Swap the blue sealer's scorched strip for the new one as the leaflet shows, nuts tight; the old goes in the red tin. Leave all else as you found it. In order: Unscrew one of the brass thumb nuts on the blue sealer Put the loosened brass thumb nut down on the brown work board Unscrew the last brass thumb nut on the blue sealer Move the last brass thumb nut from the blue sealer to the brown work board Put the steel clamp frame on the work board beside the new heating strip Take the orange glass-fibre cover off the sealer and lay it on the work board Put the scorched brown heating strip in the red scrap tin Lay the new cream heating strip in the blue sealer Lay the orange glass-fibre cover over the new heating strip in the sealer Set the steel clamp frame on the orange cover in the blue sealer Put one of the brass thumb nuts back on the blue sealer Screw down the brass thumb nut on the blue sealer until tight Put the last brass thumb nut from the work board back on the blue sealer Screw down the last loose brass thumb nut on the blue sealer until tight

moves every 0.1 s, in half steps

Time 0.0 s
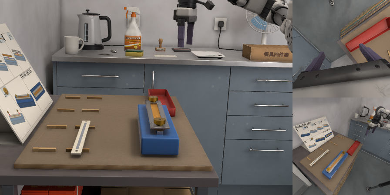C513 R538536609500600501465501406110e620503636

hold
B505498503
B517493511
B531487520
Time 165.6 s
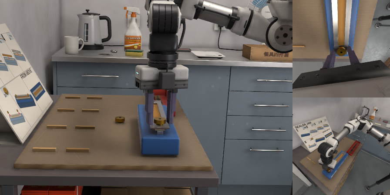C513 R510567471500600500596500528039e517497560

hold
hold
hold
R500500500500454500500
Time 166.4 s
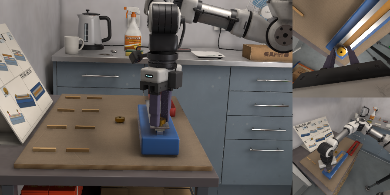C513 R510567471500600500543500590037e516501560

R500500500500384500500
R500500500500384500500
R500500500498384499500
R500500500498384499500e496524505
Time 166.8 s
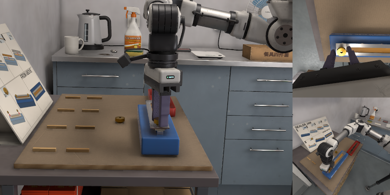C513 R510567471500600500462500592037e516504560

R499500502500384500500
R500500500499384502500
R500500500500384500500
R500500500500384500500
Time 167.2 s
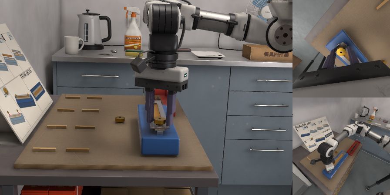C513 R510567471500600500410500543037e515508561

R500500500500384500500
R500500500498384499500
R500500500498384499500
R500500500500384500500
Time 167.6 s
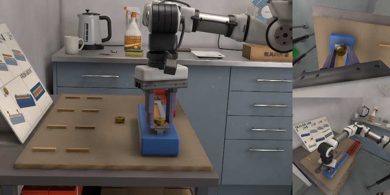C513 R510567471500600500412500452037e515510561

R500500500500384500500
R500500500500384500500e498520499
R500502500500384500500
R500502500500384500500
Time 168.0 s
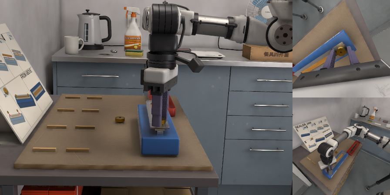C513 R510567471500600500477500403037e514513561

R501500498498384499500
R500500500498384499500
R500500500500384500500
R500500500500384500500
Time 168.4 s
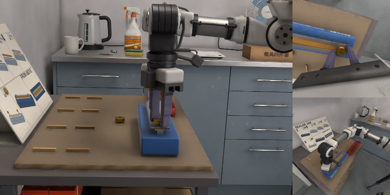C513 R510567471500600500557500418037e514515561

R500500500500390500500
R500500500500430500500
R500500500500472500500
hold
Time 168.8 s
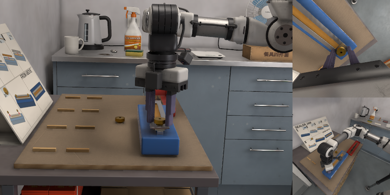C513 R510567471500600500586500448037e514515560

R500500500500500500481
hold
hold
hold
hold
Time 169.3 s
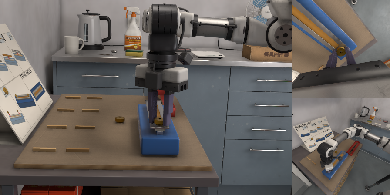C513 R510567471500600500585500448025e514515560

hold
hold
R500500500500500500490
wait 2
R500500500500546500500
R500500500500594500500
R500500500500616500500e500500500
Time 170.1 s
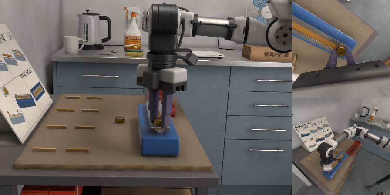C513 R510567471500600500572500431025e514514561

R500500500502616501500
R500500500502616501500
R500500500502616501500
R500500500502616501500
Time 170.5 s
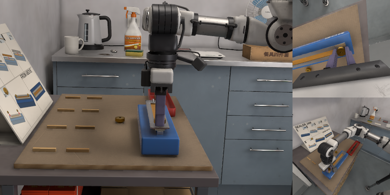C513 R510567471500600500487500401025e514513561

R500500500502616501500
R500500500502616501500
R500500500500616500500
R500500500500616500500
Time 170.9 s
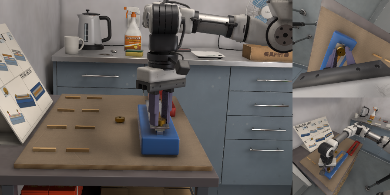C513 R510567471500600500418499443025e515511561

R501500498501616498500
R501500498501618498500
R501500498500618500500e501494498
R500498500500616500500
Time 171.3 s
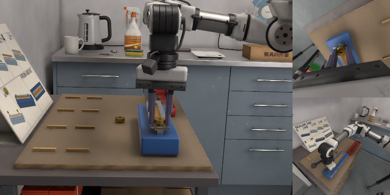C513 R510567471500600500403500524025e515509561

R498498499501616498500
R498498499501616498500
R498498499500616500500
R498498499500616500500
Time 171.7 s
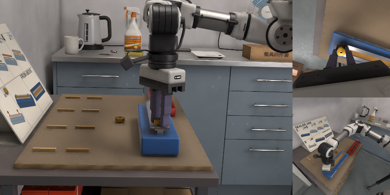C513 R510567471500600500452500588025e515506561

R498498499500616500500
R498498499500618500500
R498498499502618501500
R498498499502616501500e503484497
